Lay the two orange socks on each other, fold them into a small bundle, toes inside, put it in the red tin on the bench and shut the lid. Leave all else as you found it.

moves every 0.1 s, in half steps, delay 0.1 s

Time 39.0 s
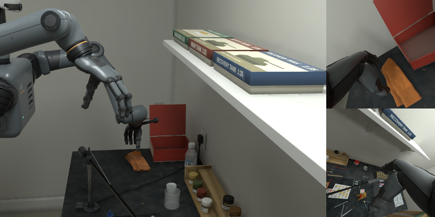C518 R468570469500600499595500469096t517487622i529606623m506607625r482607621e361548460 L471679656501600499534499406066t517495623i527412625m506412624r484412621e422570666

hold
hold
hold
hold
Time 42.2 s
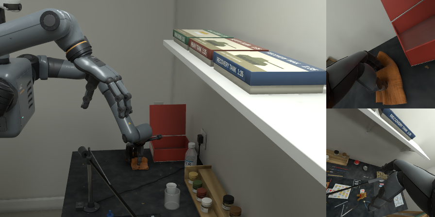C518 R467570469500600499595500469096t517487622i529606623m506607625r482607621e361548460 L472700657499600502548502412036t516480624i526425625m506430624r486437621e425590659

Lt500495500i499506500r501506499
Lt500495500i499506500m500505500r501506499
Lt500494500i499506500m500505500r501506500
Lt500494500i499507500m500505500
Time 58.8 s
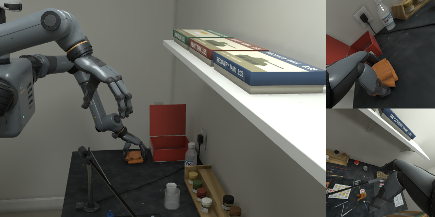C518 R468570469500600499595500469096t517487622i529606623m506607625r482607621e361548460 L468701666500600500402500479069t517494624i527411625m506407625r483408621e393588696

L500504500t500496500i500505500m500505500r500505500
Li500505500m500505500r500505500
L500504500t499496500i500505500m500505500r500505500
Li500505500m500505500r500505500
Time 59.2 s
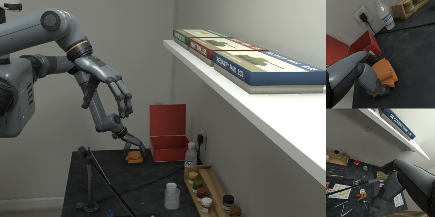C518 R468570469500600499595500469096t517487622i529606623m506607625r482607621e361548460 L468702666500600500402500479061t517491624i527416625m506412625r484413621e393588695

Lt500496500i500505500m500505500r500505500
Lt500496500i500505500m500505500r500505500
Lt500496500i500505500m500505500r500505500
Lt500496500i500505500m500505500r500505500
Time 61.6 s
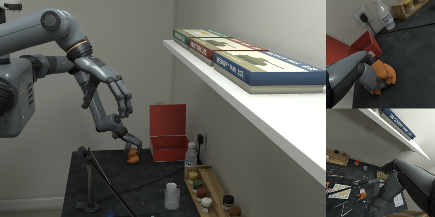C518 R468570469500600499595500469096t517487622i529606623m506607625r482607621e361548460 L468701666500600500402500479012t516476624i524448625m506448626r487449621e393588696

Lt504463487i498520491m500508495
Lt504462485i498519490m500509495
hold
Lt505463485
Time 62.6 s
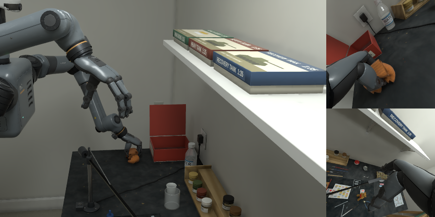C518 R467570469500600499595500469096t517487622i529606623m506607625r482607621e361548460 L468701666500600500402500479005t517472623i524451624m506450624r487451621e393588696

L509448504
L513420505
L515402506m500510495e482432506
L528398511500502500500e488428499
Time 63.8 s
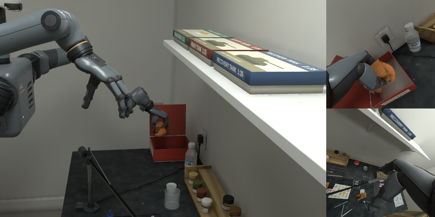C518 R468570469500600499595500469096t517487622i529606623m506607625r482607621e361548460 L504670681503600500402503482005t517471623i524450625m506450624r487451622e402572689

L556494524503500497500
L528500513
L509500504
hold
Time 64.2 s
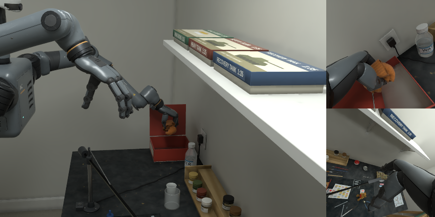C518 R468570469500600499595500469096t517487622i529606623m506607625r482607621e361548460 L514669685505600501402505483005t517471623i524450625m506450624r487451622e411575681

hold
hold
hold
hold
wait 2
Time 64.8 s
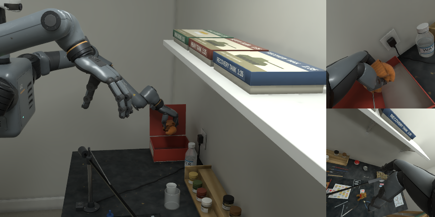C518 R468570469500600499595500469096t517487622i529606623m506607625r482607621e361548460 L514669685505600501402505482005t517471623i524450625m506450624r487451622e411575681

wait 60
L500524500
L500552500
L500570500498502500500
L500576502
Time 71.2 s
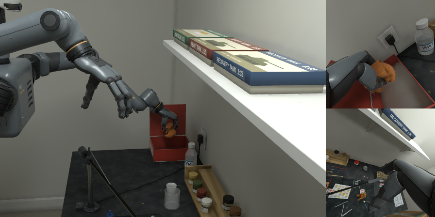C518 R467570469500600499595500469096t517487622i529606623m506607625r482607621e361548460 L514675685505600501402505483005t517471623i524450625m506450624r487451622e412580681

L500576500
L500570500t504466487i498521490m500510495
L500560500t502477493i499509496m500500498r499493501
L500548500t500499499i501488501m500489500r498481501
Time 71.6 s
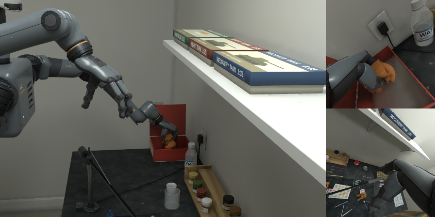C518 R468570469500600499595500469096t517487622i529606623m506607625r482607621e361548460 L514691685505600500402505483005t517471623i524450625m506450625r487451622e413593678

L500528500t500514500i503472500m500472500r497469501
Lt500518500i503474499m500475500r498478500
Lt500519500i502479497m500481499r499490498
Lt500508500i501491499r500495498
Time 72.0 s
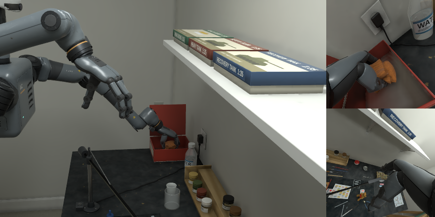C518 R468570469500600499595500469096t517487622i529606623m506607625r482607621e361548460 L514697685505600500402505483028t517476623i525433626m506431625r485428623e414600675

Lt500501500i500497500m500498500
hold
Lr500499500
Li500501500
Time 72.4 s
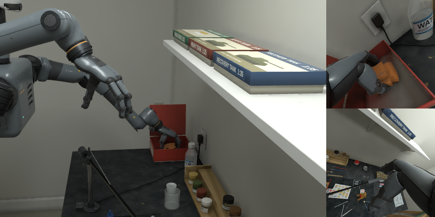C518 R468570469500600499595500469096t517487622i529606623m506607625r482607621e361548460 L514697685505600500402505483052t517487623i527419624m506419624r484420621e414600675

hold
L500494500t500503500i500497500m500497500r500497500
L502470500t500507500i501493500m500493500r499493500
L502442500m500494500
L500414500e492422527
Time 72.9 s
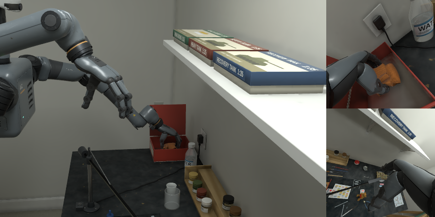C518 R468570469500600499595500469096t517487622i529606623m506607625r482607621e361548460 L514693685505600500402505483059t517491623i527415624m506415625r484415621e413598676

L496396499500498500500r500499500e492408527
L492388498502488499500e481410526
Re502502499 L486394499502478499500e471426528
L486408499503470497500e470444524
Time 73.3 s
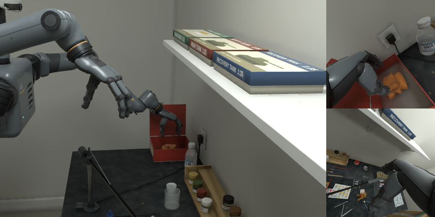C518 R468570469500600499595500469096t517487622i529606623m506607625r482607621e361548460 L514671685507600502403507477064t517494623i527413624m506413624r484413621e410580683

L482426500503466497500
L484436500503464495500
L483444502503462495500
L483446502503462495500
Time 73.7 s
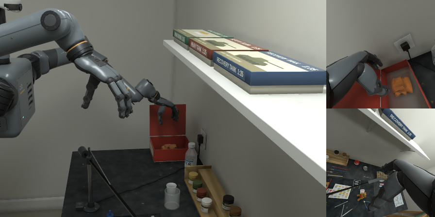C518 R468570469500600499595500469096t517487622i529606623m506607625r482607621e362549459 L510655686510599507412511453064t517494623i527413624m506413624r484413621e404570687

L482448500505462495500
L482448500505462497500e502474492
L484446500503462497500e505472489
L484448500503462495500
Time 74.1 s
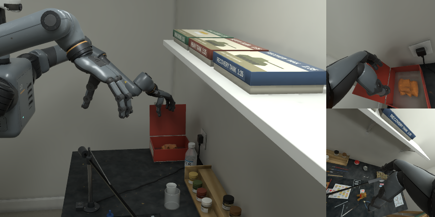C518 R468570469500600499595500469096t517487622i529606623m506607625r482607621e362549459 L506643686511599513430517431064t517494623i527413624m506413624r484413621e402565687

L485452501505464495500
L488462499503472497500
L492474498502480499500
L496486499502490500500
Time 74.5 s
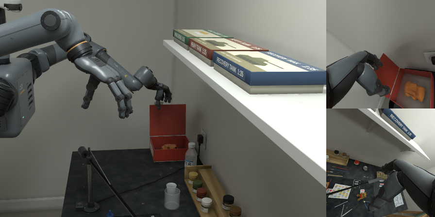C518 R468570469500600499595500469096t517487622i529606623m506607625r482607621e362549459 L504634686511598517447521417064t517494623i527413624m506413624r484413621e403561686

hold
L500500502
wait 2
L499500504
L496498526
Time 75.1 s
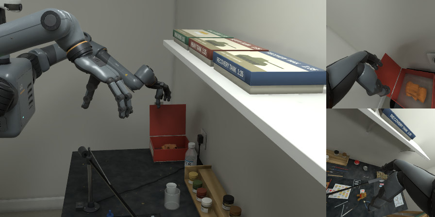C518 R468570469500600499595500469096t517487622i529606623m506607625r482607621e362549459 L503633687510598519451521415064t517494623i527413624m506413624r484413621e403561685

L490496553
L483494580498500500500e468496523
L479494598t500496500i500504500m500503500r500503500e463498526
L478500600t500490500i499509500m500508500r501508500e465502525
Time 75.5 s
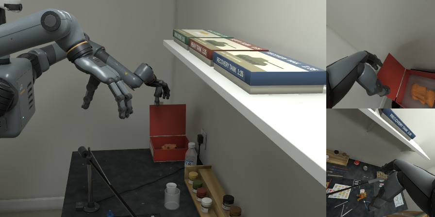C518 R468570469500600499595500469096t517487622i529606623m506607625r482607621e361549459 L501632697510598518451521415064t517494623i527413624m506413624r484413621e399561688

L482512586t500487500i499513500m500512500r501512500e475508519
L490530551t500499500i500501500m500501500r501506500e492512508
L498546516t500491500i500505500m500502500r501506500
L501550496t500501500i500502500m500502500r500502500
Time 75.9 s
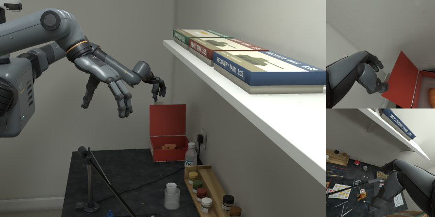C518 R467570469500600499595500469096t517487622i529606623m506607625r482607621e361549459 L497635714510598518451520415045t517484623i526423624m506422625r485423621e394562692

L503544488t500497500i500505500m500505500r500504500
L505526470t500498500i500503500m500505500r500502500
L511508451t501489498i500505499m500502499
L520500441502500499500t502477495i499512498m500505499
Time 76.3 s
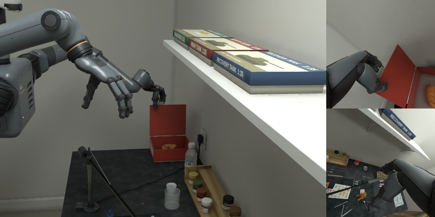C518 R468570469500600499595500469096t517487622i529606623m506607625r482607621e362549459 L498644711510598518451521415041t517482623i526426624m506425625r485426621e397566691

L527502437t502473492i499515497m500507498e535500475
L534508434505500497500t499507502i500497501m500500501e542504469
L536514435509500496500t498517504i501491502e545514465
L526522434512500493500t498522504i501490501e541516466
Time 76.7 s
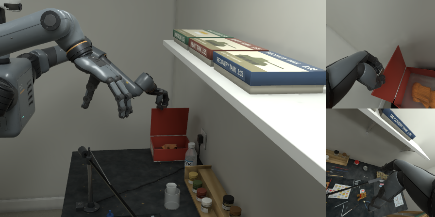C518 R468570469500600499595500469096t517487622i529606623m506607625r482607621e361549459 L504645698512597520451523416014t518463620i525435623m506431623r485427621e404566686

L514532431514500491500t500509501i500496500
L509540434514500491500t500502500
L509548436514500491500t500498500i500501500
L507552442516500492500
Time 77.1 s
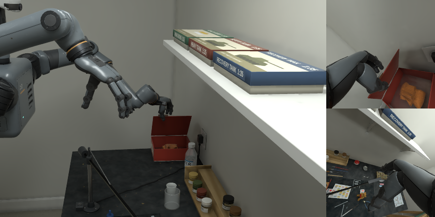C518 R468570469500600499595500469096t517487622i529606623m506607625r482607621e361549459 L508651684517594530453534419039t517482624i526426624m506427625r485427621e413571679

L506556448516500492500
L504556458516500492500e531546454
L502556466514500491500e527544455
L503552472512500493500
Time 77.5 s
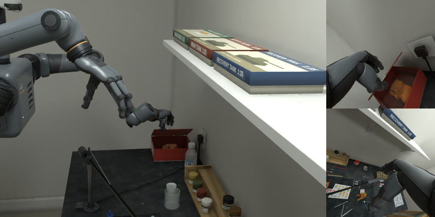C518 R468570469500600499595500469096t517487622i529606623m506607625r482607621e361549459 L510662673523588541456547424037t517480624i526427624m506427625r485427621e420581670

L501550478510500494500
L500546484507500496500
L501542488507500496500
L502536492
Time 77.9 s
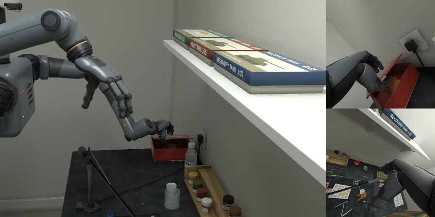C518 R468570469500600499595500469096t517487622i529606623m506607625r482607621e361548459 L510673668527584547458555427037t517480624i526427624m506427625r485427621e423591662

L499532494502500499500e496540491
L499530496502500499500t500499500
L499530496502500499500
L501526494
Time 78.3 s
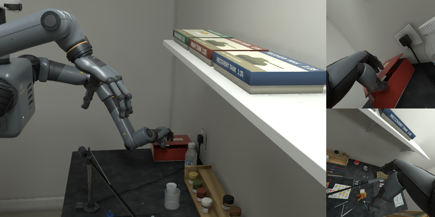C518 R468570469500600499595500469096t517487622i529606623m506607625r482607621e362549459 L510681666528582550459558429037t517480624i526427624m506427625r485427621e423600659

L499526496
L501524494
L501524496
L499526494
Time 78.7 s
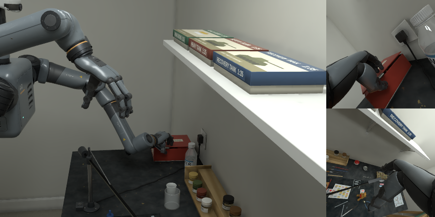C518 R468570469500600499595500469096t517487622i529606623m506607625r482607621e362549459 L511686665529581551460558429037t517479624i526427624m506426625r485427621e423605655

L499526496m500502500
L501522496m500504500
L502520499498502501500m500506499
L502520500i500503500m500508499
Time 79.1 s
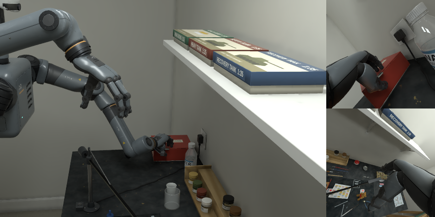C518 R467569468500600499595500469096t517487622i529606623m506607625r482607621e362549459 L510688664530580552461560430040t517479624i526425625m506422625r485427621e423608653

Lm500509499
L500516498m500509499
L503498497i500503500m500510499
L504480491t500504500i500499500m500507499r500496500
